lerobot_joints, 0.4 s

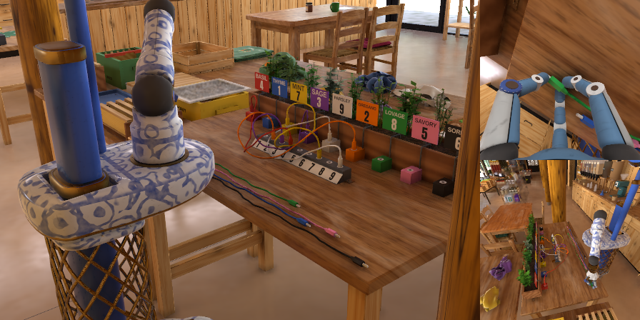R joints -56 53 6 89 6 27 142, 315 510 836, -1 24 -97, 3 -97 -24, 20, tips 0 -29 148, 12 6 147, -11 6 147. Torso joints 578. Base. Camera -519 -1250 1505, 52 77 -38, 82 -57 -4
{"j1.pos": -55.9, "j2.pos": 53.1, "j3.pos": 6.1, "j4.pos": 88.9, "j5.pos": 6.3, "j6.pos": 26.7, "j7.pos": 141.7, "grip.pos": 14, "thumb_x.pos": 0.0, "thumb_y.pos": -28.8, "thumb_z.pos": 147.5, "index_x.pos": 11.9, "index_y.pos": 5.9, "index_z.pos": 146.5, "middle_x.pos": -10.8, "middle_y.pos": 6.0, "middle_z.pos": 146.6, "t1.pos": 578.0, "forward.pos": 0.0, "left.pos": 0.0, "turn_left.pos": 0.0}

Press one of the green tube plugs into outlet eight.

{"j1.pos": -34.1, "j2.pos": 54.0, "j3.pos": 27.2, "j4.pos": 103.5, "j5.pos": 8.4, "j6.pos": 2.9, "j7.pos": 126.1, "grip.pos": 15, "thumb_x.pos": 0.0, "thumb_y.pos": -27.3, "thumb_z.pos": 147.2, "index_x.pos": 12.1, "index_y.pos": 7.2, "index_z.pos": 146.7, "middle_x.pos": -12.3, "middle_y.pos": 7.3, "middle_z.pos": 146.8, "t1.pos": 577.9, "forward.pos": 0.0, "left.pos": 0.0, "turn_left.pos": 0.0}
